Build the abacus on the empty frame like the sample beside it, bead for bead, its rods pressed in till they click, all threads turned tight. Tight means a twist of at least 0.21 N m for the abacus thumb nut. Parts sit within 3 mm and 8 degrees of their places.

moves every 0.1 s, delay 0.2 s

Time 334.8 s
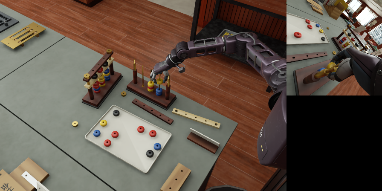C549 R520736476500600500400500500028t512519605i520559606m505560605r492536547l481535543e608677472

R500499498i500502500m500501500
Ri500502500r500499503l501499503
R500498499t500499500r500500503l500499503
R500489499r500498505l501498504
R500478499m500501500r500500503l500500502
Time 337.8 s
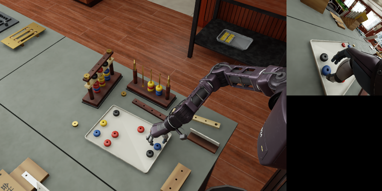C549 R516753402500600500400500495038t512514605i520564606m505565605r492534556l482533550e585702453

hold
hold
R500499499
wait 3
R500507499
R500514499
R500516499
R499514499
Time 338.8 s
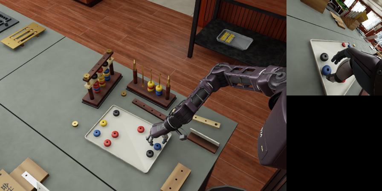C549 R515755402500600500400500495038t512514605i520564606m505565605r492534556l482533550e585702453

R497508499
R494502499
R492499498
R491499498
R494500499
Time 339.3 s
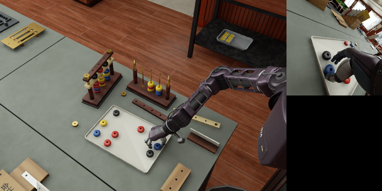C549 R513760402500600500400500495038t512514605i520564606m505565605r492534556l482533550e584704450

hold
R502501499
R504502499
R504504499
R502506499
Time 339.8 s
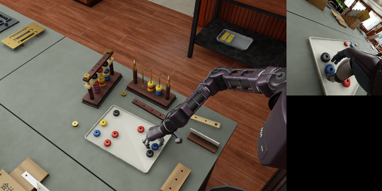C549 R512760402500600500400500495038t512514605i520564606m505565605r492534556l482533550e583705450

hold
R500502499
hold
Rt500505500i500494500m500495500
hold
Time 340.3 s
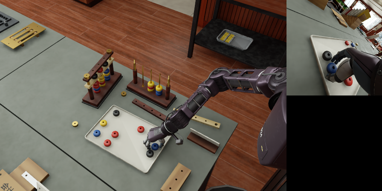C549 R512762402500600500400500495038t512514605i520564606m505565605r492534556l482533550e584705449

Rt500505500m500495500
Rm500499500
Rt501507499i499496499m500498499r500500499l500500499
Rt501511498i499495499m500496499r500500497l500500498
Rl501500498
Rt501512497i499493498m500494498l501500498
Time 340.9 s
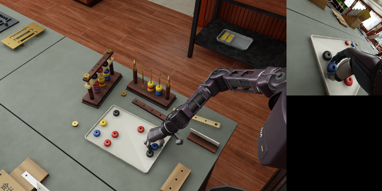C549 R512762402500600500400500495029t512518605i520559606m505560605r492534555l482533550e584706449

Rr500500498l501500498
Rt501510498r500500498
Rt501511498r500500498l500500498
R500496499t501513497i499493499r500500498l500500498
R500491499r500500498
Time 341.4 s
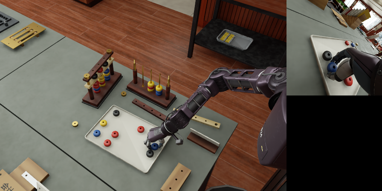C549 R512762402500600500400500495027t512519604i520558605m506560605r492534552l483533546e584706449

R501481505r500500498l500501498
R502469515500499500500r500501498
R503463527500498500500t501512497m499495499e508472525
R504462537500498500500t501511498i499494499l500501499
R504464543500498500500t501510498r499501499
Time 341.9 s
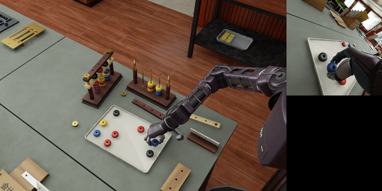C549 R513754404500600500400500494027t512519604i520558606m506559605r492534549l482534544e585702453

R504466546500497500500m500496499
R504469547t500509498i500495498l500501500
R505471548500498500500t500508499i500496499r500501500
R505472550500498500500t500507499m500497500l500500501
R504473550500497500500t501509498i499495499m500496499r500500501
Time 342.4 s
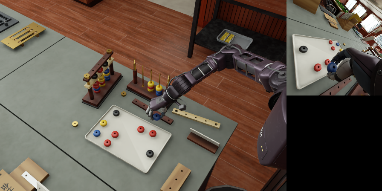C549 R515736427500600500401500490027t512519604i520558606m505560605r491535547l482535543e595686466

R504474551
R505476551501498499500t501507498i499496499m500497499
R505477552501498499500
R504479551500497500500t501509498m500496499
R504485547t501513498i499494499m500495499
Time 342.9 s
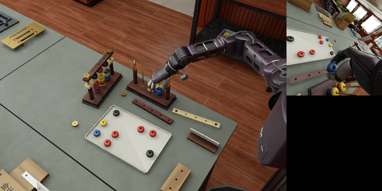C549 R518721457500600500401500485027t512519604i520558605m505560605r491535548l482535544e607673473

R504492537t501515497i499492498m500493498r500500499
R503497523501499500500r500501499l500500499e500494501
R501499510t501512497i499493498m500494498e501497500
Rt501510498i499494499m500495499e500499500
Rt500508498i500495499m500496499
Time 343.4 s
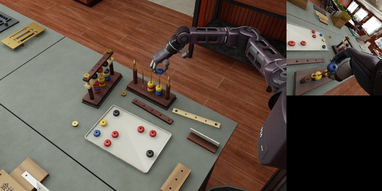C549 R520716477500600500402500483026t512520604i520558605m505560605r491536548l482535543e608670473

hold
Rt500507499i500496499m500496499l501500501
R501502498m500497499r500499501
R502506498t501508499i499496499m500496499
R502511498
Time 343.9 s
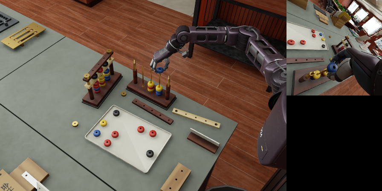C549 R520716477500600500402500483027t512519604i521558605m505560606r491536548l482535543e608670473

R501516498
R500522498t501507499i499497500m500497499l500500501
R501532499t501505499r500500501
R501535499t500503500i500498500m500498500
R501533499t499500500i500500499m500499500r500500499l500500499
